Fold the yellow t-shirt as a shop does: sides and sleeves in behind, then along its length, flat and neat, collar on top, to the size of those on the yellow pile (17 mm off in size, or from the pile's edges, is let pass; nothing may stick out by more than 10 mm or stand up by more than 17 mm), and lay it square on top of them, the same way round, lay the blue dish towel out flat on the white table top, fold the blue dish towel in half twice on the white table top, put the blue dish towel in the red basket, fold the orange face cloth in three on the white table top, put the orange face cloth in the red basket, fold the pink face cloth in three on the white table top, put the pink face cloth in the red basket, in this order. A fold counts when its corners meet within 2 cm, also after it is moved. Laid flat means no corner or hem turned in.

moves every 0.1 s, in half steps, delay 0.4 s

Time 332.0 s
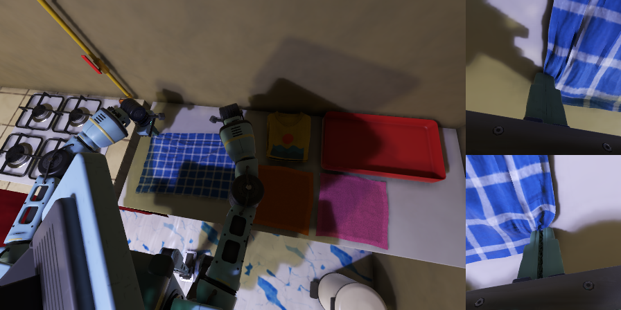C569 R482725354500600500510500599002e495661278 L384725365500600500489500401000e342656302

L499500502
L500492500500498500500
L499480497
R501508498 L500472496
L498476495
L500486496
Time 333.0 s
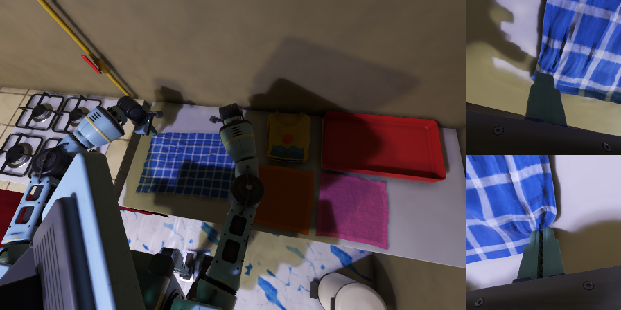C569 R482725354500600500510500599002e495661278 L384720363500600500490500401000e339653302

hold
hold
R500502500
hold
L500500500500500500534
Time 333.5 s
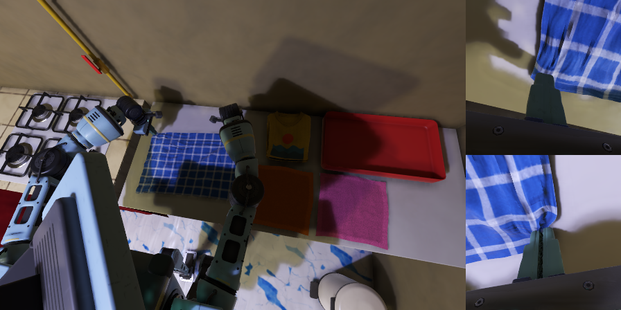C569 R482725354500600500511500599002e495661278 L384719363500600500490500400000e338653302

L501498498
L501494494
L501494494
L500496496
hold
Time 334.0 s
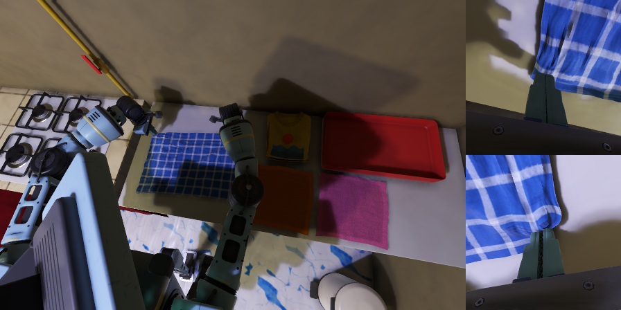C569 R482725354500600500511500599002e494661278 L384719363500600500490500401006e338653302

hold
hold
L499508497
L500516496
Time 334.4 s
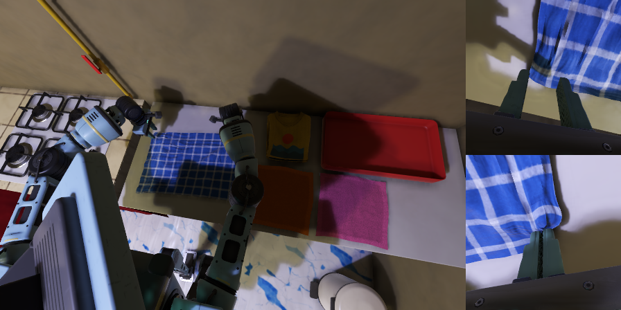C569 R482725354500600500511500599002e494661278 L384718362500600500490500400034e337652302

L498522495
L500526496
L499522497
L501516498
L500508500
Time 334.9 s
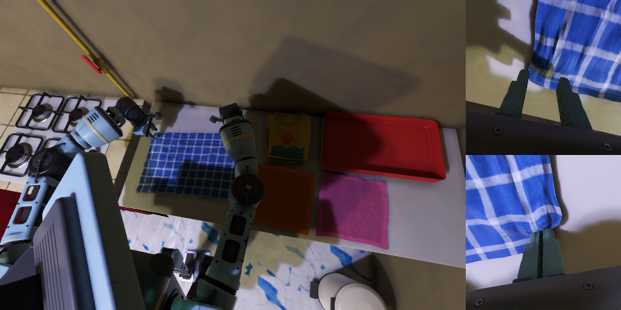C569 R482725354500600500511500599002e494661278 L384719362500600500490500401034e337653302

hold
hold
hold
L500502500
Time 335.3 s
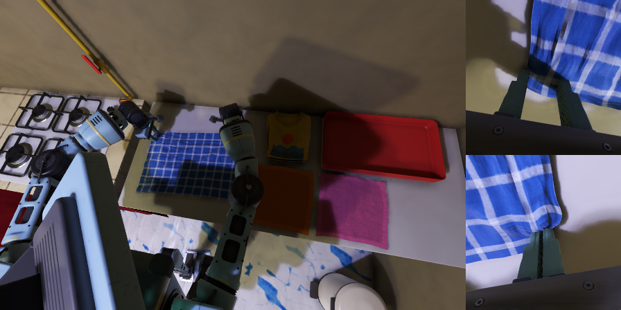C569 R482725354500600500511500599002e494661278 L384724361500600500490500400034e337656302

L500506500
L500508500
L500508500
L500508500
hold
L500510500
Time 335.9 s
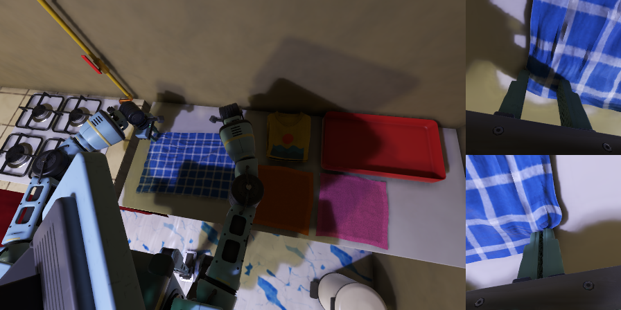C569 R482725354500600500511500599002e494661278 L384725361500600500490500400034e337656302

hold
L500508500500502500500
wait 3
L500508500500500500497
L500508500500500500508
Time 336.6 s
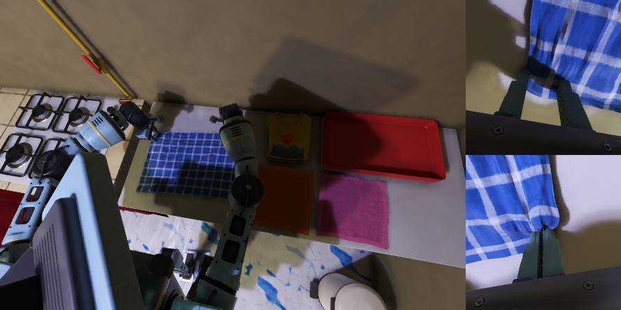C569 R482725354500600500511500599002e494661278 L384725361500600500490500401034e337656302

L500508500500500500497
hold
L500508500500500500497
hold
L500508500500500500497
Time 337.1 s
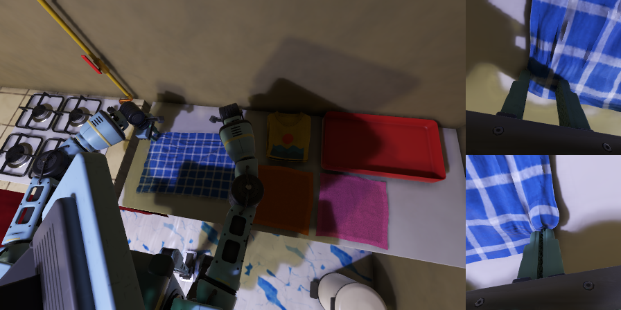C569 R482725354500600500511500599002e494661278 L384725361500600500489500401031e337656302

hold
L500510500500500500497
hold
L500508500500500500497
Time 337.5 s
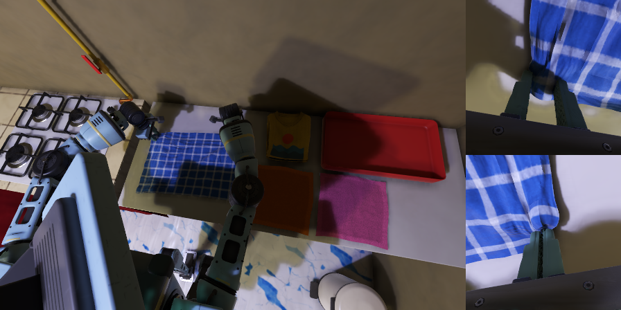C569 R482725354500600500511500599002e494661278 L384725361500600500490500401027e337656302

hold
L497508501500500500497
hold
L499508502500500500497
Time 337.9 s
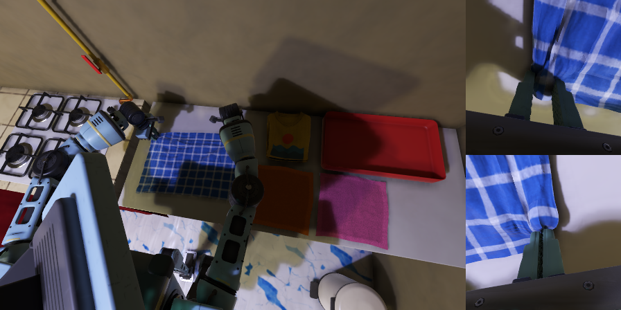C569 R482725354500600500511500599002e494661278 L384725361500600500490500401021e337656302

hold
L498508499499500502497
hold
L498510499500500500497
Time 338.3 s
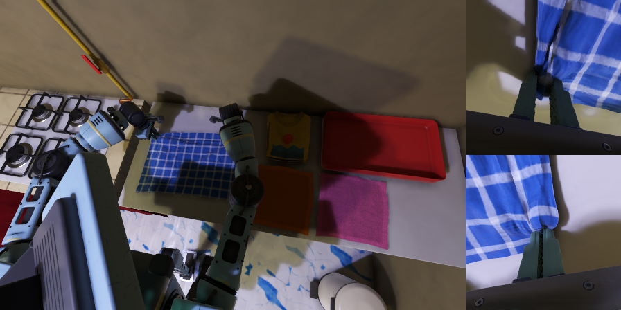C569 R482725354500600500511500599002e494661278 L384725361500600500490500401016e337656302

hold
L498508499500500500497
hold
hold
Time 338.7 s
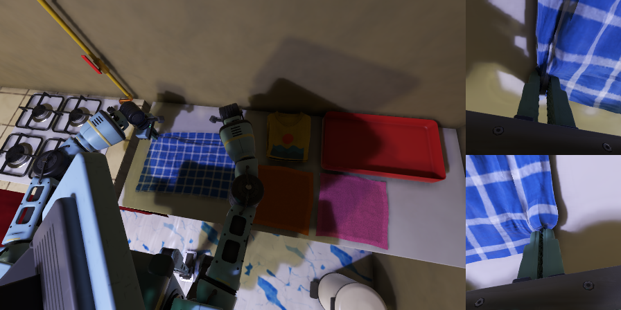C569 R482725354500600500511500599002e494661278 L384725361500600500490500401010e337656302

hold
hold
L499510502499500502508
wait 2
L498508499
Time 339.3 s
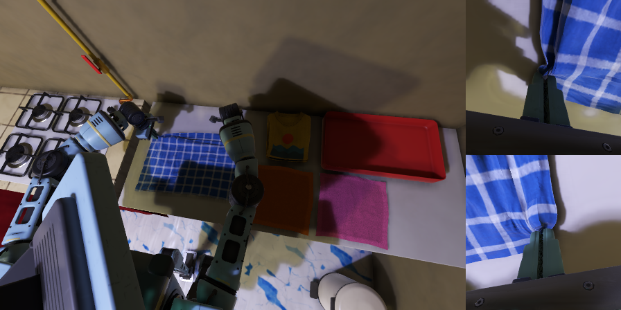C569 R482725354500600500511500599002e494661278 L384725361500600500490500401003e337656302

hold
hold
hold
hold
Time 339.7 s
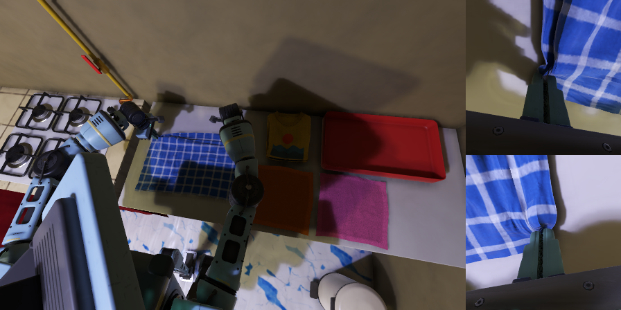C569 R482725354500600500511500599002e494661278 L384725361500600500490500401003e337656302

hold
hold
hold
L500510500
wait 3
R501490498503500499504 L497498497501502498504
R500476496504500500500 L496484494505502498500
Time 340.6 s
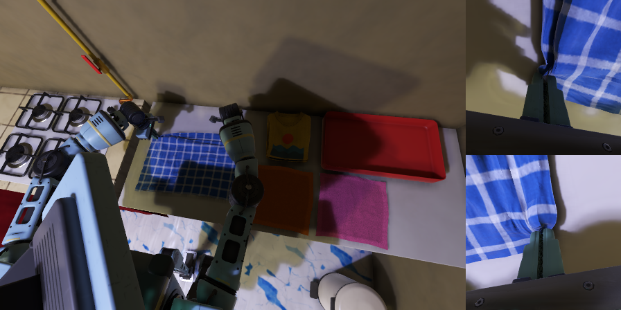C569 R482725354500600500511500599002e494661278 L384725361500600500490500401003e337656302

R499464487509500500500 L497466488509500500500
R497456477512500499500 L496456479512500499500
R498456471513500499500 L494456473512500499500
R496458470513500499500 L493458471512500499500
R494462464512500499500 L493462466512500499500
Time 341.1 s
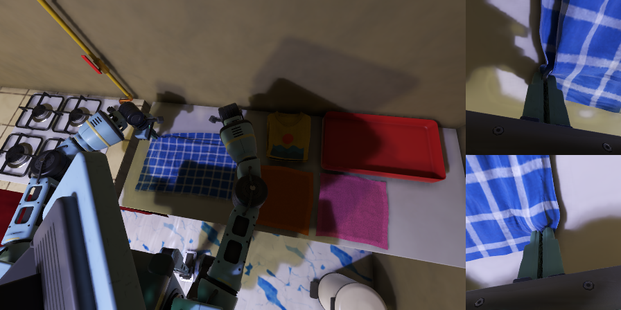C569 R482722353500600502510498599002e498660277 L384724360500600502489502401003e334656301

R494466460512500499500 L492466464512500497500
R494472455512500499500 L493470462512500497500e456480487
R495476454511500500500e545490468 L493476457512500499500e458480486
R493480453511500500500 L492482455512500499500
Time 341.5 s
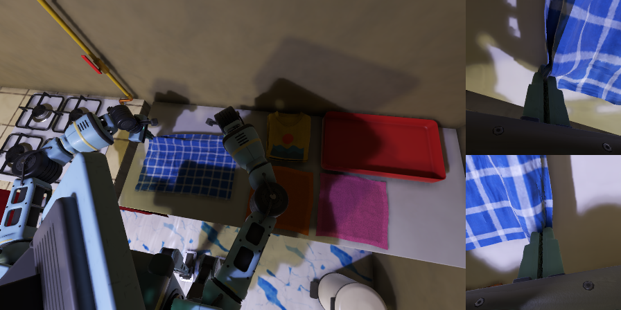C569 R481713347501599512510488599002e512658271 L383714355501599511489511401003e324651300

R493482453513500499500 L492484455512500499500
R492488450512500499500 L493488453511500500500
R492488450512500499500 L493490453511500500500
R492494450512500499500 L491494452512500499500
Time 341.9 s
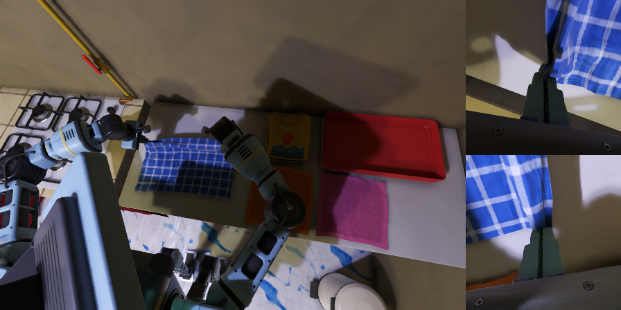C569 R480707338502598520510479597002e523657264 L381708346503598521489521403003e313647297

R493498448511500500500 L492498450512500499500
R493504448511500500500 L492504450512500499500
R494508451512500499500 L493508453510500498500
R494514451510500498500 L492514455509500500500e482506487
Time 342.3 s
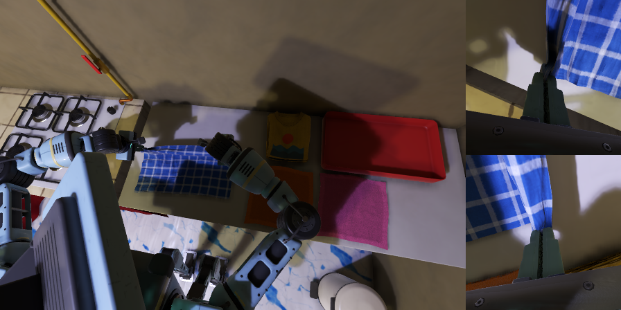C569 R478703328503595530510470595002e530657257 L379705336503595530489530405003e306646293

R494518451509500500500 L492518455511500500500e487508490
R493520453509500500500 L492522455509500500500e485512489
R493524453509500500500 L492524455509500500500e487516490
R494524455509500500500 L493526457509500500500
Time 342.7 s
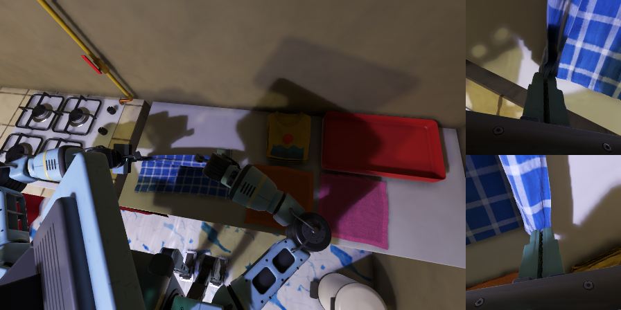C569 R476704317504592538510462592002e536658250 L378705326505593538490538408003e300647289

R494528455507500499500 L492528459507500499500
R494532455505500498500 L491530461504500500500
R494532460504500500500e507512484 L492530464504500500500
R496526470504500500500 L495526472504500500500
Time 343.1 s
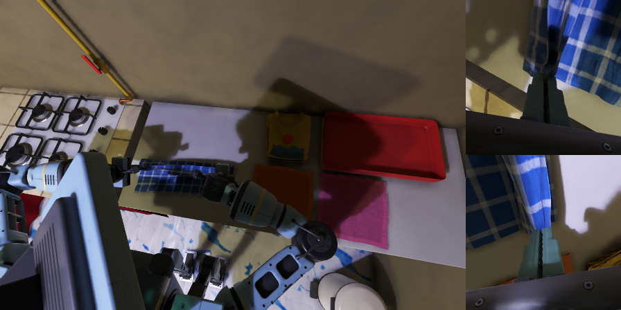C569 R475708306505589544510455589002e539661244 L376709316505590544490545411003e297650287

R498518479 L496520480
R499510488 L498510490
R500504496
hold
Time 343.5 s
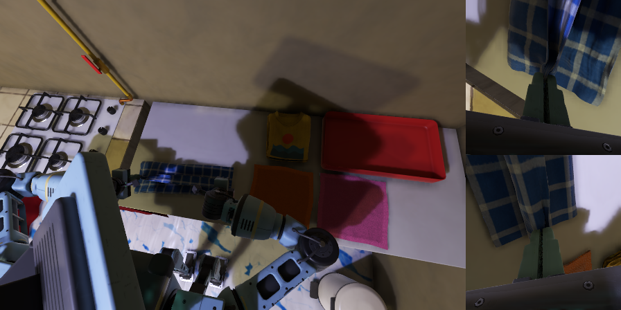C569 R473715297505587549509451587002e541664240 L374716308505587548491549413003e296655285

hold
hold
R502494510504500500500 L501494507504500500500
R504488520510500498500 L501488513509500500500
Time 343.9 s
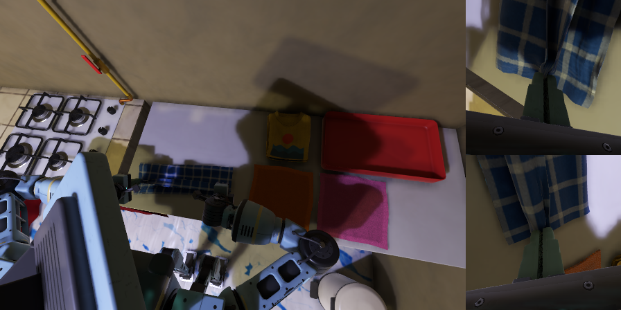C569 R473717294505587550509450586002e541666239 L374718305505587549491550414003e295657285

R506480531514500498500 L502480521514500498500
R505474537516500498500 L502476525519500497500
R506472540518500499500 L501472527521500498500
R507474538519500497500 L501474527518500499500e501488503
R507480529516500498500 L502480521513500499500
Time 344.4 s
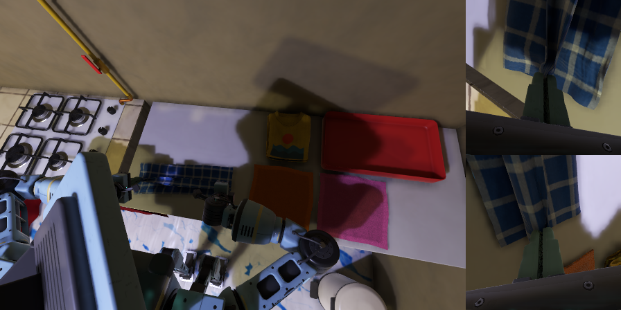C569 R473716297506584553509446584002e541665239 L374717307506585553491553416003e295657285

R504486521512500499500 L502486514509500500500
R502494510 L501492507504500500500
L498496504503500499500
hold
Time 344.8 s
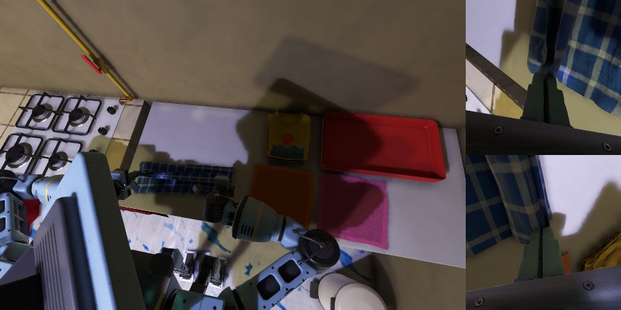C569 R475710305507577564508436576002e541665239 L374711313507577564492564424003e295655285

hold
hold
hold
R504500502 L502500501
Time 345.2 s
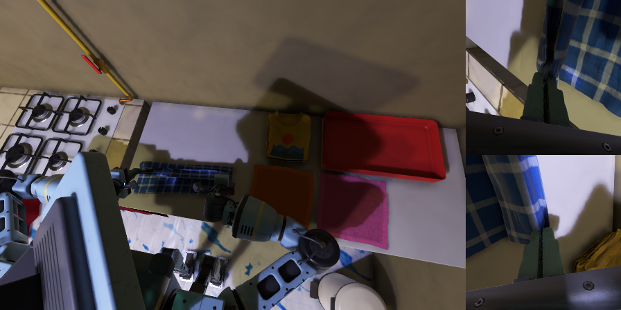C569 R475709307507574567508433574002e541664239 L375709314508575566492567426003e295655285

R505500502 L504500502 B499502500
R508500506 L507500503 B497503500
R508500506 L508500506 B496504500
R511498505 L512500508 B495505500
R516500509 L514500508 B495507500
R517500512 L516500509 B494508500
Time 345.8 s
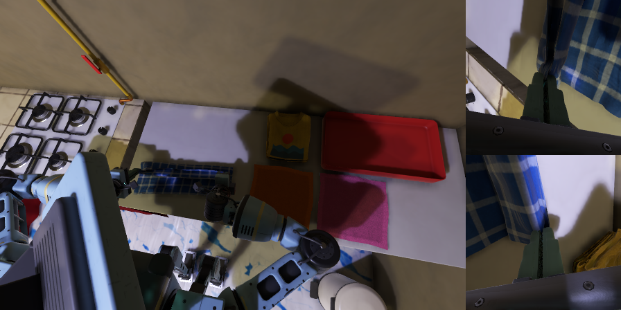C569 R475709307507574566508433574002e541664239 L375710314507575566492567426003e295655285

R519500511 L518500513 B493509500
R523500513 L520500514 B492510500
R525500513 L523500513 B491510500
R524498515 L524500515 B491511500
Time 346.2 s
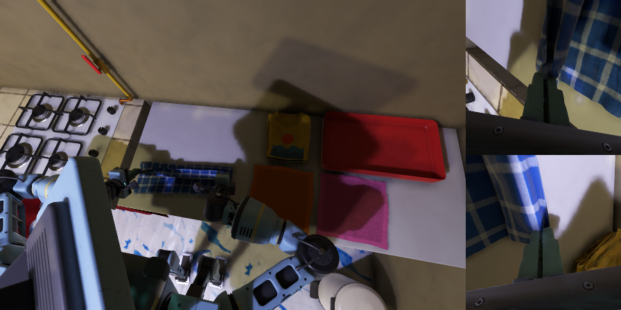C569 R475709307507574566508433574002e540664236 L375710314507575566492567426003e295655285

R526498516 L526500516 B490512500
R528500517 L526500516 B490512500
R528500515 L526500516 B490512500
R530500516 L528498517 B489513500
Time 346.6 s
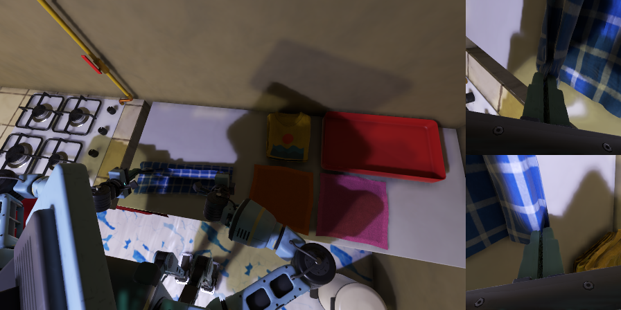C569 R475709307507574566508433574002e537662231 L375710314508575566492567426003e295656285

R529500518 L528500517e528496515 B489513501
R528500517 L528500517 B489513501
R529500518 L528500517 B490512500
R528500517 L528500517 B490512500
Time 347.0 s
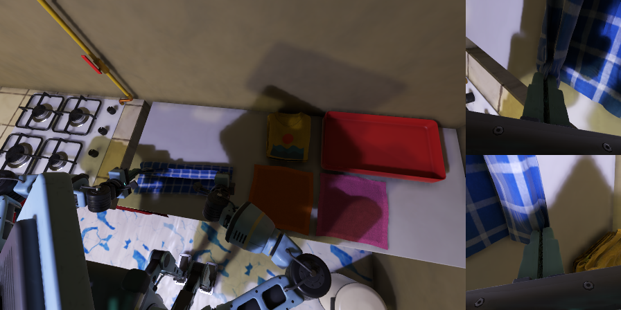C569 R475709307507574567508433574002e532661225 L375710314508575566492567426003e295656285

R528500517 L527500514 B490512500
R526500516 L524500515 B491511500
R525500513 L522500514 B491511500
R523500513 L522500514 B492510500
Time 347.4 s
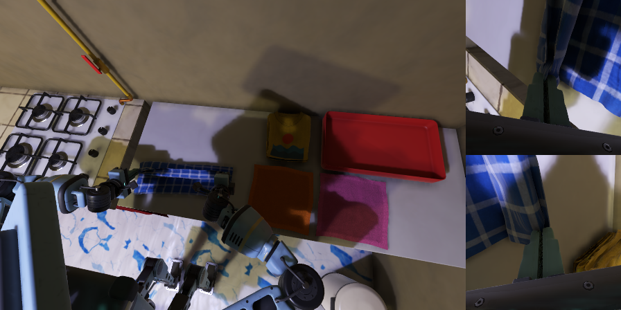C569 R475709307507574567508433574002e527659219 L375710314507575566492567426003e295656284

R521500512 L519500511 B493509500
R517500510e503490499 L516500509 B493508500
R516502509 L516500509 B494507500
R512500508 L512498508 B495506500
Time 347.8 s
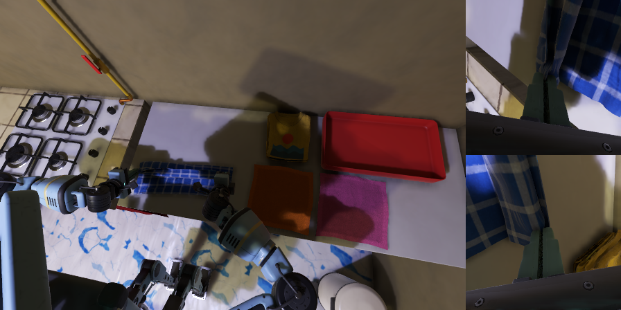C569 R475709307507574566508433574002e523658214 L374710314507575566492566426003e295657283

R511500505 L508498506 B496504500
R509500504 L506500505 B497503500
R505500502 L505500502
hold
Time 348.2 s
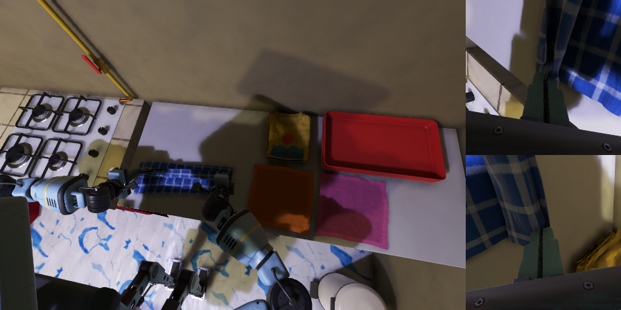C569 R474708307507574567508433574002e519657211 L374710314507575566492567426003e294657281

hold
R502500501
hold
hold
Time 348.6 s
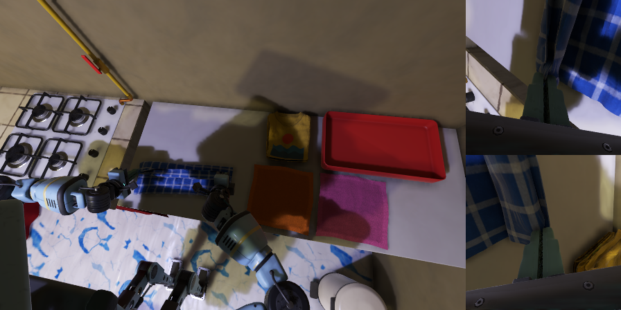C569 R475708307507574567508433574002e518657210 L375709313508575566492567426003e294657281

R500500500
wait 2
R500500500504500500500 L500500500504500500500
R500502500512500499500 L501500498512500499500
R501502498517500497500 L500500496518500499500
R501502498521500498500 L498500495521500498500
R499502497522500499500 L500500496523500497500
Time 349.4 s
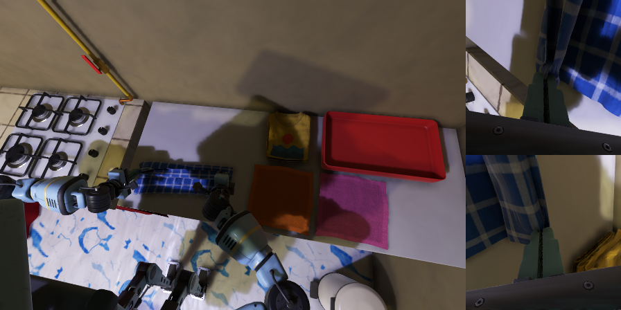C569 R475708307507574567508433574002e518657210 L375710314508575566492567426003e294657281

R499502497523500497500 L499502497523500497500
R499502497523500497500 L498502495522500499500
R499502497523500497500 L497500497522498499500
R499502497523500497500 L500498496523498497500
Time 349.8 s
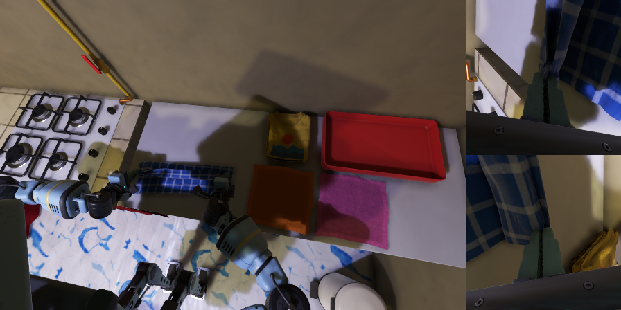C569 R475709307507566574507425566002e518659207 L375710313508567574493574434003e295659280

R499500497521500498500 L500500496523500497500
R499500497516500498500 L498500495518500499500e506506501
R499500497512500499500 L499500497512500499500
R500500500507500499500
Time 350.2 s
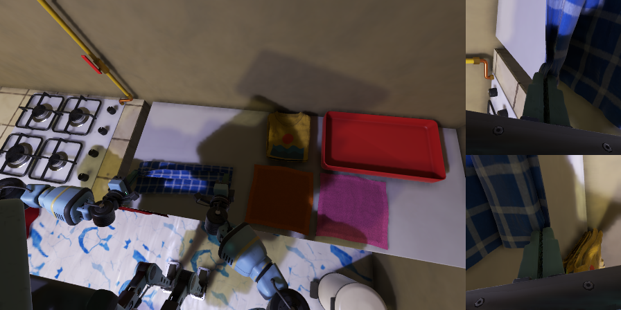C569 R474709306508553585505415552002e519662203 L374710312509553584494585447003e296663280

L498500499502500501500
hold
hold
hold
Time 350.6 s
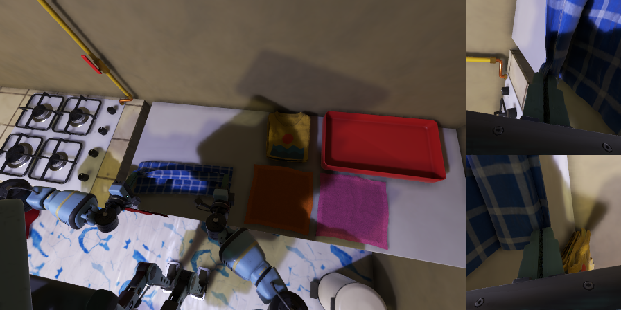C569 R474710306509542590504409542002e519665201 L374710311510541591496591459003e297665280

hold
R502494505 L500496504
R503484512 L500492509
R504474520 L501486513
R505470522 L502482514
R506468525 L502480516
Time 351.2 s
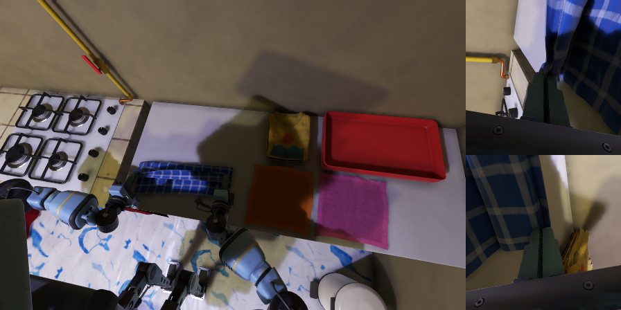C569 R474710306509541591504409541002e518665201 L374710311509541591496591459003e297665280

R506468525 L500482515
R505466524 L500482515
R503468523 L502482516
R504474520 L501484512
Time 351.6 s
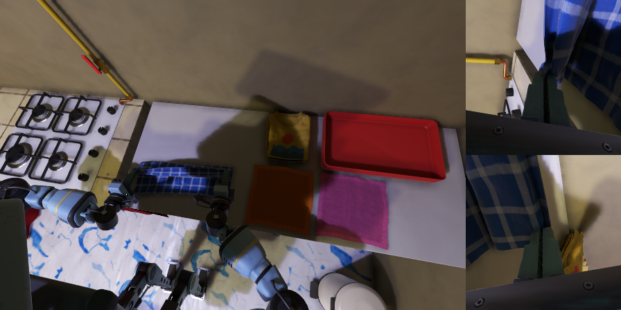C569 R475705309509541591504409541002e518664203 L374707314510541591495591459003e297663280

R505482513 L501490507
R502492505 L500496504
hold
hold
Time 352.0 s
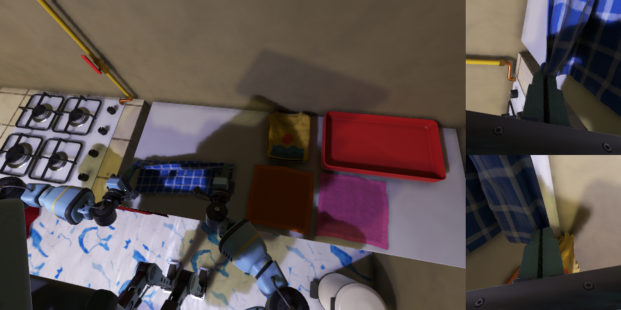C569 R476699314509541591504409541002e518662206 L375703316509541591495591459003e296661281

R500500500
Re501494503
hold
hold
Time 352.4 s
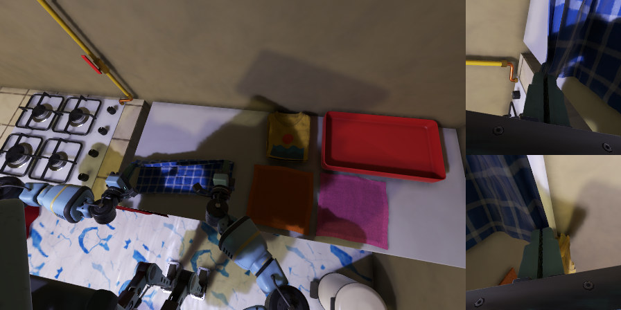C569 R476696316509541591504409541002e518661206 L375702318510541591496591459003e296660281

hold
hold
hold
hold
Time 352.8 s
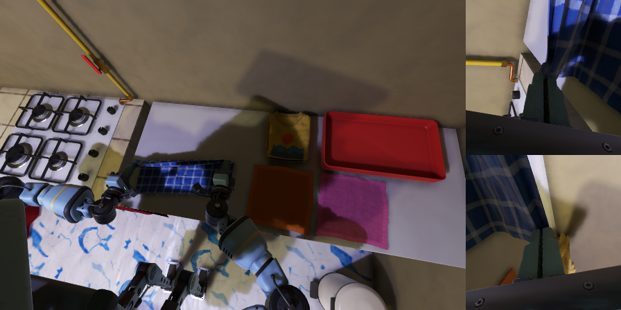C569 R476695316509541591504409541002e518660207 L375702318510541591496591459003e296660281

R501504494 L498502495
R498510484 L497506488
R496516474 L497510481e502500501
R496520470 L496512479
R497522468 L497512477
R497524468 L495516476
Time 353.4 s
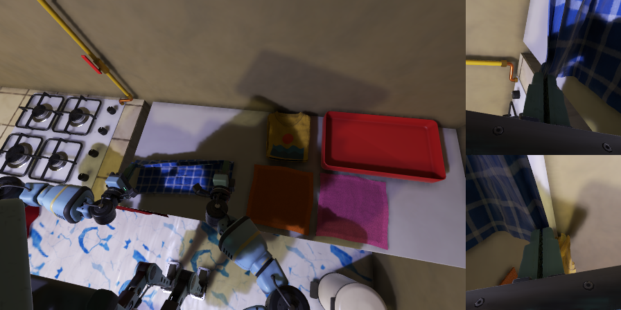C569 R476696316509541591504409541002e518660206 L375702318510541591496591459003e296660281

R494524469 L496518479
R496526470497502501500 L496518480498500499500
R495530472 L497522481496500500500
R496532474496500500500 L496524480496500500500
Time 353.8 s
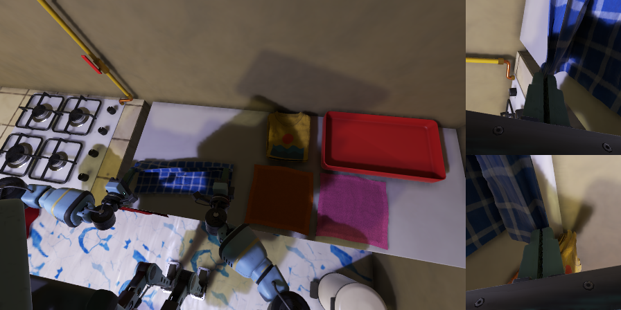C569 R475700309509541591504409541002e519661203 L374704313510541591496591459003e297662280

R495534476494500499500 L497526481496498500500
R496534479494500499500 L497528483493498501500
R496536480493500501500 L498530486493500501500
R497536483492500503500 L497528488493500501500e501506498
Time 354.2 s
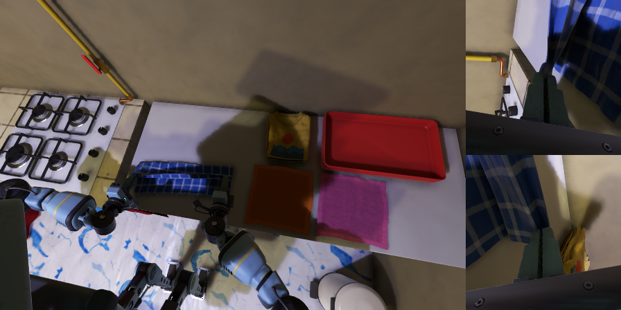C569 R474707302510542590505409542002e520662199 L373709308510543590496590458003e297665280

R499530488493500501500 L498524490493500501500
R501522494494500499500 L499516493493500501500
R500512496 L500510496
hold
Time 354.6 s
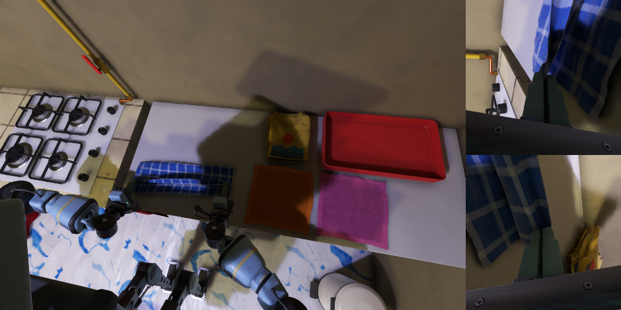C569 R473714298509547588505412547002e519664198 L373715305509547588495588453003e297668279

hold
hold
hold
hold
